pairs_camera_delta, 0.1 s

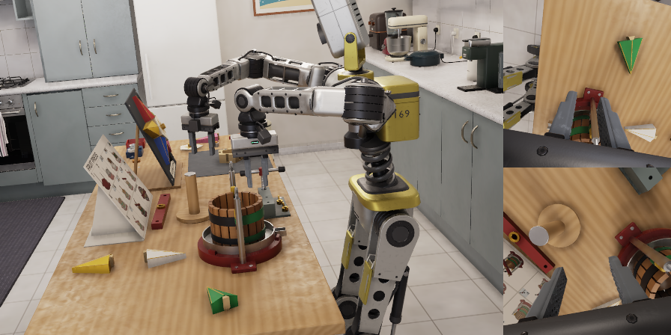R -155 -54 1996, 8 93 36, 91 8 -41, 55. L 15 35 1535, 8 95 29, -99 10 -6, 27. Base. Camera 776, -8 -95 -29

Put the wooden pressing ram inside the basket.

R: position x=-33 y=+12 z=+49 rotation rx=-1.2 ry=+10.4 rz=+3.8 grip=+3 | L: position x=+0 y=+0 z=+0 | base forward=+0 left=+0 turn_left=+0.0
